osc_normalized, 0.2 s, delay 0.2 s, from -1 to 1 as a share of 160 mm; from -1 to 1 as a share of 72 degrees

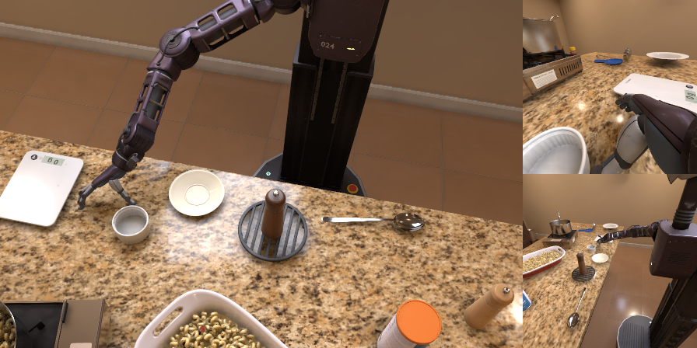R 603 -513 32, 63 20 -75, 27 -96 -3, 81, tips 13 -27 93, 18 105 94, 4 106 95, -10 107 91, -25 102 73. Camera 1196 -33 1168, -57 -8 -82, -19 98 4

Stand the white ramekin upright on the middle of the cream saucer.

[-0.023, 0.133, 0.089, 0.000, 0.000, 0.000, -1.00, 0.000, 0.000, 0.000, 0.000, 0.000, 0.000, 0.000, 0.000, 0.000, 0.000, 0.000, 0.000, 0.000, 0.000, 0.000]
